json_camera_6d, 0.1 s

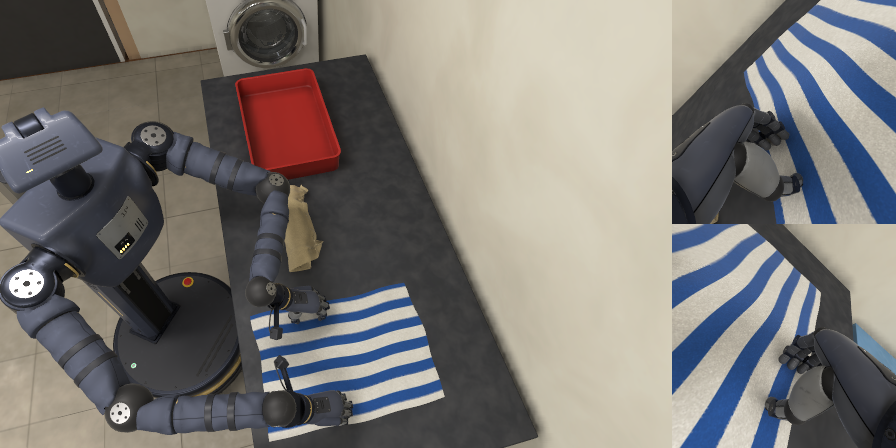R -22 457 1140, -1 54 84, 98 -18 13, 48, tips 15 16 124, 21 78 125, 4 78 125, -12 79 122, -27 81 109. L -76 260 1266, 0 54 84, -97 19 -12, 48, tips 15 -15 124, 21 -79 125, 4 -78 125, -12 -78 122, -27 -81 109. Base. Camera 2082, 1 -54 -84
{"right": {"position": [-0.022, 0.457, 1.140], "rotation": [-0.222, -0.823, 0.523, 0.975, -0.183, 0.125], "gripper": 0.048, "thumb": [0.015, 0.016, 0.124], "index": [0.021, 0.078, 0.125], "middle": [0.004, 0.078, 0.125], "ring": [-0.012, 0.079, 0.122], "little": [-0.027, 0.081, 0.109]}, "left": {"position": [-0.076, 0.260, 1.266], "rotation": [0.223, 0.821, -0.525, -0.975, 0.185, -0.124], "gripper": 0.048, "thumb": [0.015, -0.015, 0.124], "index": [0.021, -0.079, 0.125], "middle": [0.004, -0.078, 0.125], "ring": [-0.012, -0.078, 0.122], "little": [-0.027, -0.081, 0.109]}, "base": [0.000, 0.000, 0.000]}

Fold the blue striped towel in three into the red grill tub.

{"right": {"position": [-0.022, 0.459, 1.142], "rotation": [-0.222, -0.824, 0.522, 0.975, -0.182, 0.128], "gripper": 0.040, "thumb": [0.015, 0.020, 0.124], "index": [0.021, 0.074, 0.125], "middle": [0.004, 0.074, 0.125], "ring": [-0.012, 0.074, 0.122], "little": [-0.027, 0.077, 0.109]}, "left": {"position": [-0.076, 0.261, 1.268], "rotation": [0.223, 0.823, -0.523, -0.975, 0.182, -0.129], "gripper": 0.040, "thumb": [0.015, -0.020, 0.124], "index": [0.021, -0.074, 0.125], "middle": [0.004, -0.074, 0.125], "ring": [-0.012, -0.074, 0.122], "little": [-0.027, -0.077, 0.109]}, "base": [0.000, 0.000, -0.001]}
